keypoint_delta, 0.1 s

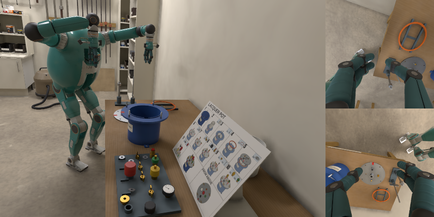R -384 233 1218, 0 100 -1, -47 1 88, 79, tips 0 -48 145, 12 47 147, -12 47 147. L -89 254 1616, 0 100 0, 47 0 -88, 24, tips 0 21 146, 12 -20 147, -12 -19 147. Base. Camera 561, 3 37 93, 100 -9 0

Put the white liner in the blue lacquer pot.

R500500500503500496498500504t500500500i500500500m500500500 L500500500503500496498500504t500500500i500500500m500500500 B504467526
